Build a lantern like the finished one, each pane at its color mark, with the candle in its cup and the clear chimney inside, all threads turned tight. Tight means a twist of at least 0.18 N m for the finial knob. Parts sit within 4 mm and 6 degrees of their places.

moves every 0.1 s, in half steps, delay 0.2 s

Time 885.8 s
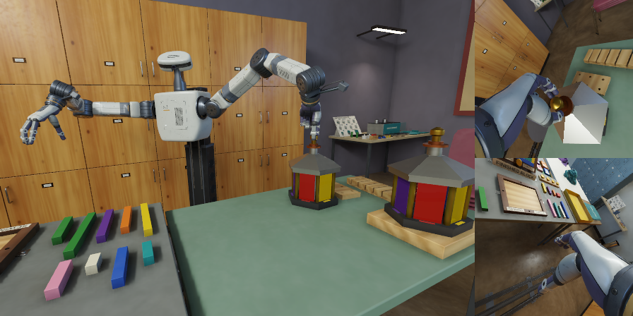C513 R307524472500600500465500406096t515488623i521606624m504606625r487607622l472604602e282493570 L571529465500600500486500401037t515479624i524428625m507427625r490460566l479461560e530457508

hold
hold
hold
L500500500t500495500i500504500m500505500
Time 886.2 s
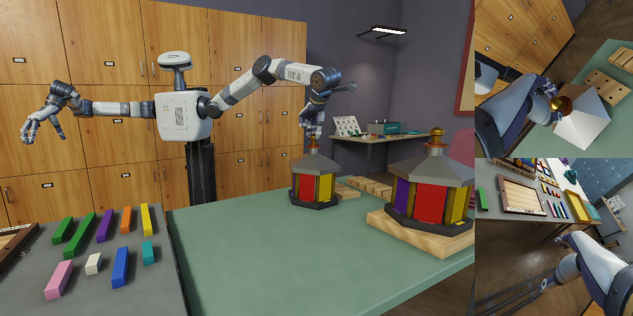C513 R307523472500600500465500406096t515488623i521606624m504606625r487607622l472604602e282493570 L572529465500600500507500400037t515479624i524428625m507427625r490460566l479461560e531461506

L500500500499500501500
Li500504500
Lt500496500i500504500m500505500
Lt500496500i500504500m500505500
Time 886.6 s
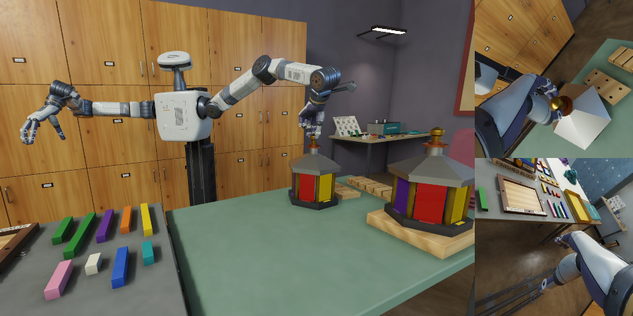C513 R307523472500600500465500406096t515488623i521606624m504606625r487607622l472604602e282493570 L572529465500600500507500400028t515475624i524432625m507432625r490460566l479461560e531461506

L500500500500508500500t500501500i500504500m500505500
L500500500500546500500i500505500m499500500e491466514
L500500500500590500500t501492498i499502499m499503498r500500499l500500499
L497500500500616500500t501482496i499504499m499505498r500500497l500500497
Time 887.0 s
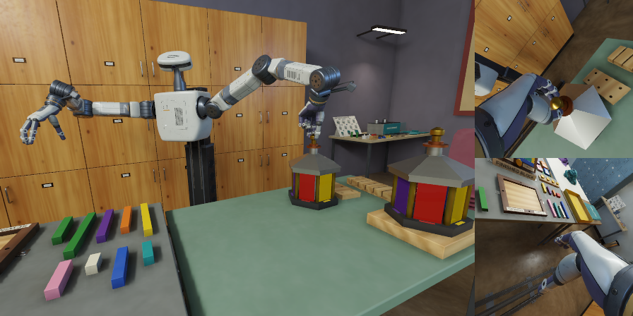C513 R307523472500600500465500406096t515488623i521606624m504606625r487607622l472604602e282492570 L572529465500600500497500400026t515476625i524436626m507435626r490460566l479461560e530459507

L497500500500624500500t501478494i499506498m500508497l501500497e492430572
L499498501499624499500t500480494i499509497m500510496r500500497
L499498501499624499500t499481494r500500497l501499497
L499498501500624500500e509458597
